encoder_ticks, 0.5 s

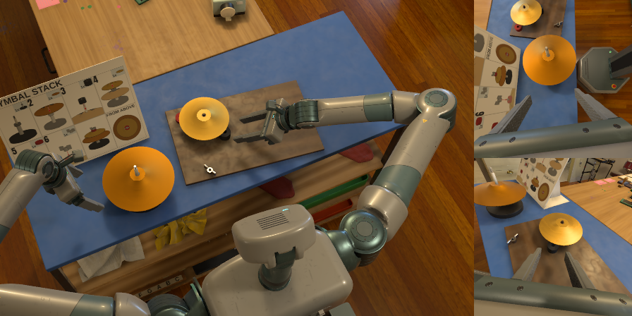R joints 88 62 -106 124 -120 32 26, 595 -184 73, 46 55 -70, 76 -65 0, 61. L joints 123 63 -123 114 114 -65 142, 540 304 172, 6 -33 -94, -99 -17 0, 111. Torso joints 624. Base. Camera -245 254 1719, 41 -21 -89, -41 -91 2
3050,2752,843,3459,686,2414,2340,61,3442,2760,646,3341,3344,1310,3662,111,624,0,0,2048

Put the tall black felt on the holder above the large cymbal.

2975,2677,870,3394,606,2406,2392,61,3443,2760,646,3342,3344,1309,3663,111,624,0,0,2048
